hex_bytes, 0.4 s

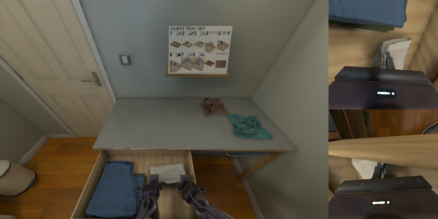R 118 832 199, -3 90 43, -1 43 -90, 9. L -54 831 201, 4 90 43, 1 -43 90, 12. Base. Head 0 43. Camera 1515, 0 68 73, 100 0 0

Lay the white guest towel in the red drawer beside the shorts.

80A7FC7E17DF7F37F0C7F7FD8047E68007FA7F5C12800800800800800
